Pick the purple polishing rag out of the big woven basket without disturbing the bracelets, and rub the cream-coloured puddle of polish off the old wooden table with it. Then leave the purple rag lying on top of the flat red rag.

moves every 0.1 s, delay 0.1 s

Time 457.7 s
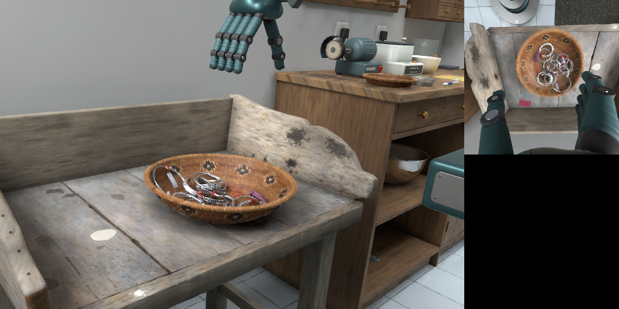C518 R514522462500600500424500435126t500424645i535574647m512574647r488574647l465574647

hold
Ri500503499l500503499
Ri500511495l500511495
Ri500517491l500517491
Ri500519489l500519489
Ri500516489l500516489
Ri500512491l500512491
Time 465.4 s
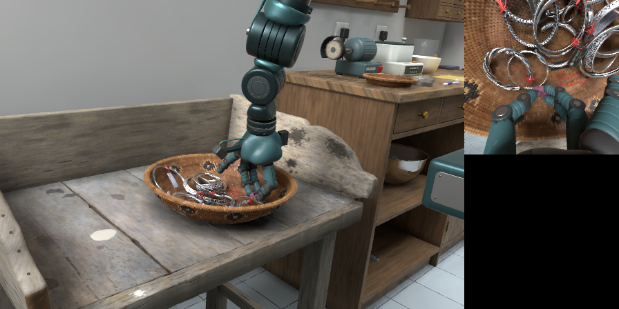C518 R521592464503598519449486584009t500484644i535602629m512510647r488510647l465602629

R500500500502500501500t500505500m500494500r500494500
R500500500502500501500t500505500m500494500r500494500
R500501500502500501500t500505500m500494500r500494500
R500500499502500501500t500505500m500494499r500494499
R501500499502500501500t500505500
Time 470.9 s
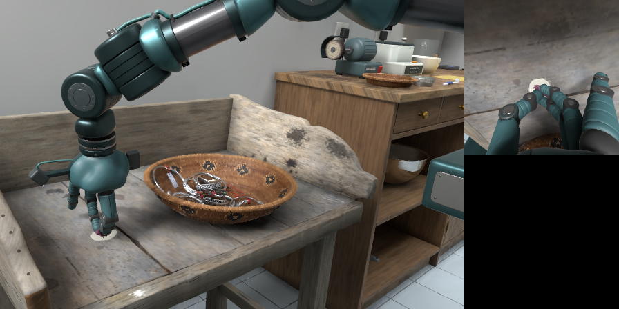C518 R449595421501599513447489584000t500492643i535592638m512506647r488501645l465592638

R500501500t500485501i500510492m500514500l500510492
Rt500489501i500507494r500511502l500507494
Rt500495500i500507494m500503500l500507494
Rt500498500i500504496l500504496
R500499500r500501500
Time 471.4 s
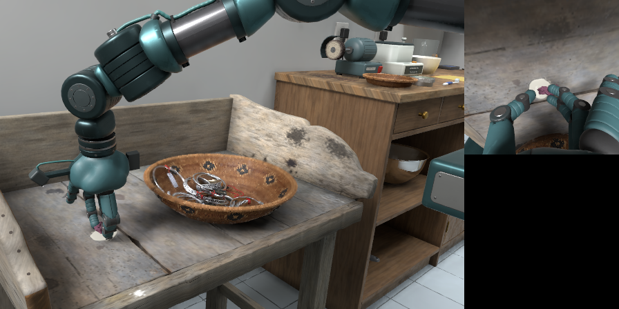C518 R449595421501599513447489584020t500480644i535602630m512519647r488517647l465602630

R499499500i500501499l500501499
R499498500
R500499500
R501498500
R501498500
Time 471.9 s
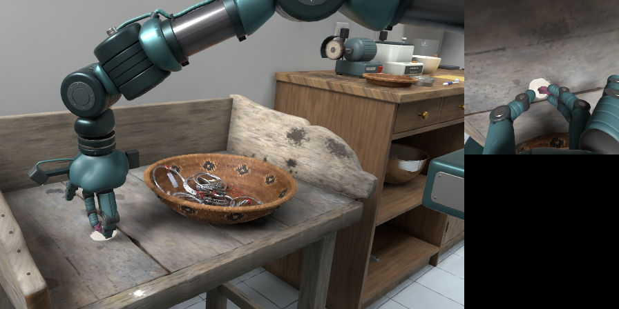C518 R449594421501599513447489584021t500480644i535603629m512518646r488518647l465603629

R500496500
R500494500
R500492500t500503500m500497500r500496500
R500491500t500505500m500495500r500495500
R500492501r500495500
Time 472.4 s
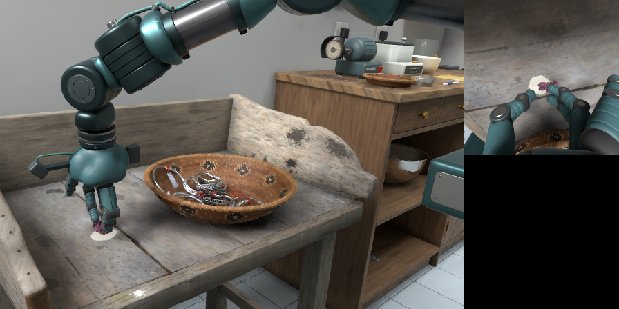C518 R449591421501599513447489584017t500481644i535603629m512516647r488515647l465603629

R499495502t500505500m500495500r500496500
R498498502t500502499m500498499r500498499
Rt500509496i500497503m500493497r500492497l500497503
Rt500502500i500499500m500498500r500499500l500499500
Rt500504499i500499501m500497500r500497499l500499501
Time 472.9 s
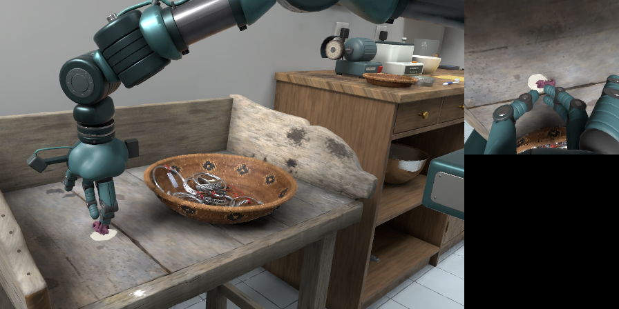C518 R449589422500599513447489584003t500488643i535602630m512509645r488508645l465602630

Rt500508497i500497502m500494498r500494498l500497502
R499500502t500499501i500503497m500501501r500502501l500503497
R496500506t500501500i500502498m500499500r500499500l500502498
R493502508t500496502i500503498m500504502r500505502l500503498
R492505509t500497502
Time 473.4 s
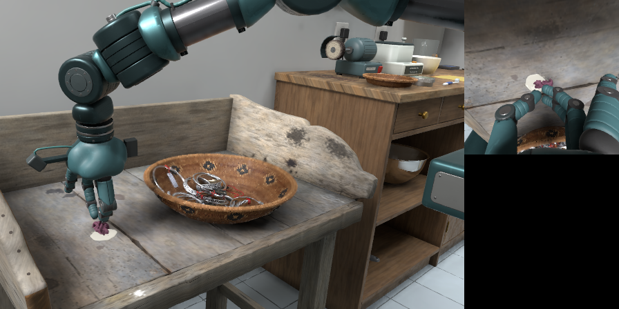C518 R447590424501599513447489584000t500490643i535598633m512508646r488508645l465598633

R493507507i500504496l500504496
R496508505
R498509502
R500509501
R500506500
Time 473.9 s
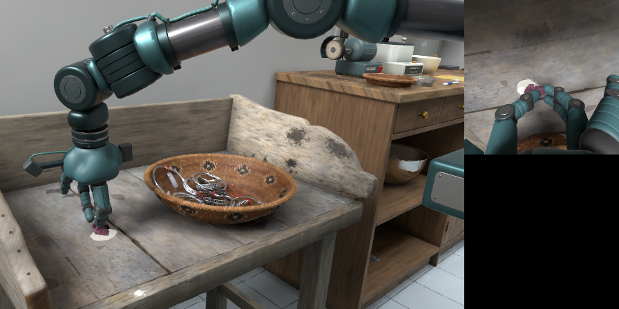C518 R445594426501599513447489584005t500487644i535602629m512510646r488511646l465602629

hold
hold
hold
R500501500
R500502500
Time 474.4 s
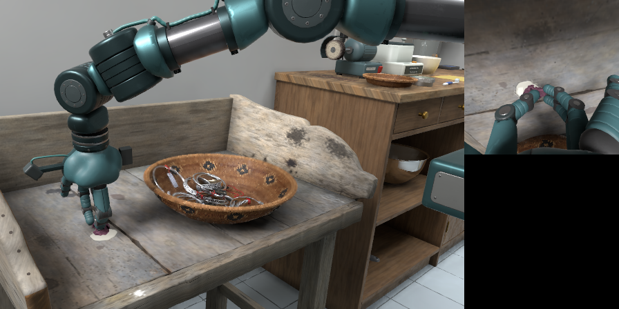C518 R445594426501599513447489584006t500487644i535602629m512510646r488511646l465602629

R501502499t500499500
R501502498
R501501498
R501501497
R501501496
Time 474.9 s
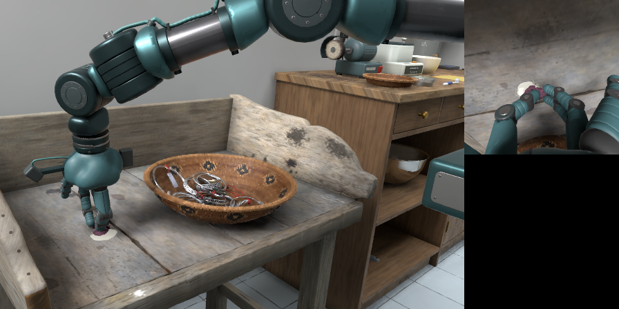C518 R446595425501599513447489584005t500488644i535602629m512510646r488511647l465602629

R500501496t500498501
R499501495
R500501494
R502501493
R504501493t500497501
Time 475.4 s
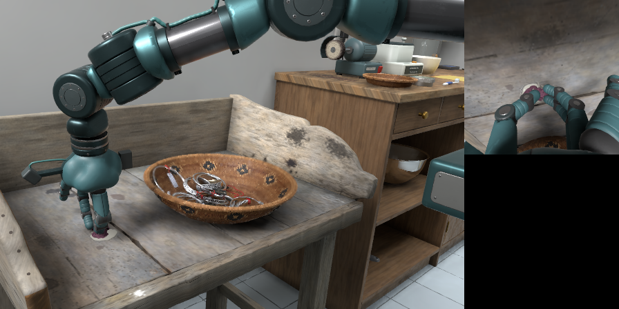C518 R446595422500599513447489584005t500488644i535602629m512510647r488511647l465602629

R505502494
R505502498
R506501501
R506501504t500496502
R504502506
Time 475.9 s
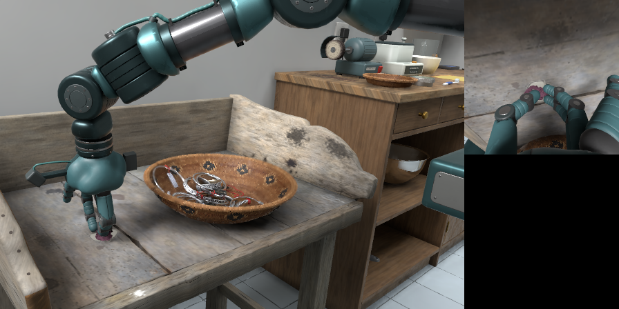C518 R449595422500599513447489584005t500487644i535602629m512510647r488511647l465602629

R501502507
R499502507
R497502506
R495502504
R493502502
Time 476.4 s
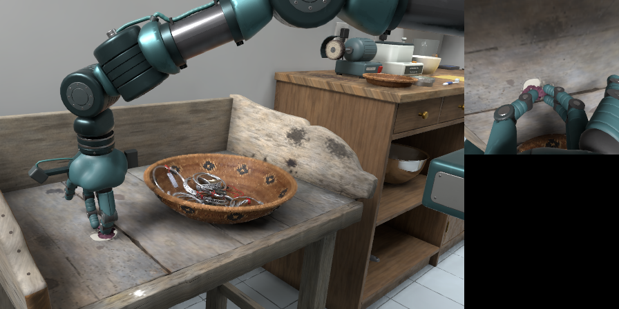C518 R448595424501599513447490584008t500484645i535602629m512510647r488511647l465602629

R493502499
R493502495t500501500
R495501493
R498501492
R502501493t500500501
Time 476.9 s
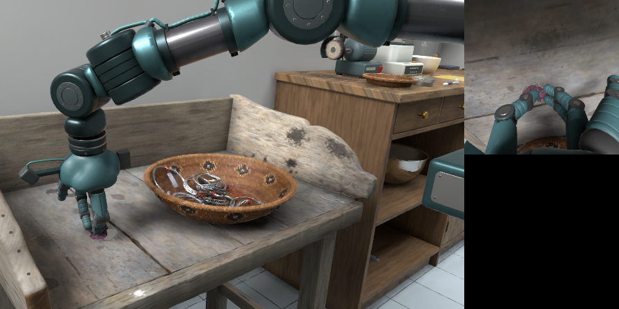C518 R445595422501599513447489584006t500487645i535602629m512510647r488511647l465602629

R505501493t500499500
R507501496t500499500
R509501499
R509501503
R508501507t500497501
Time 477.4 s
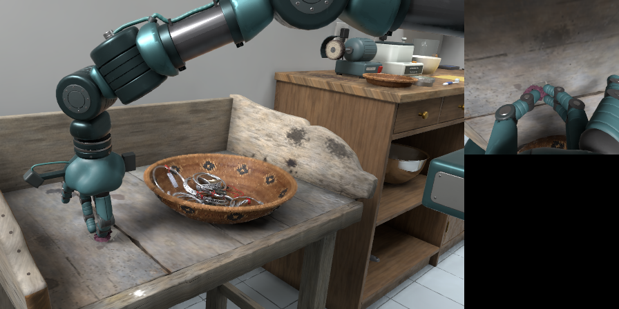C518 R449595420500599513447489584005t500488644i535602629m512510647r488511647l465602629

R504501509
R501501510
R497501509
R494502508
R492502504
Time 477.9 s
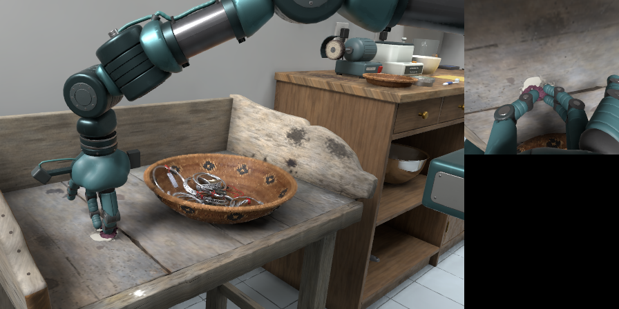C518 R449595424501599513447490584007t500486645i535602629m512510647r488511647l465602629

R491501500
R491501497
R492502494
R495501491t500500501
R498501490
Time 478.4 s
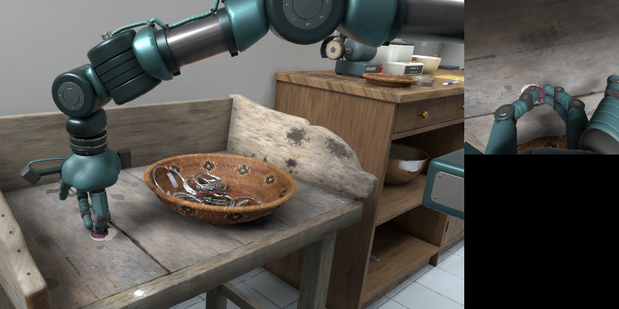C518 R445595422501599513447490584006t500487644i535602629m512510647r488511647l465602629

R502501491
R506501493
R509501496t500498501
R510501500t500497501
R509501504
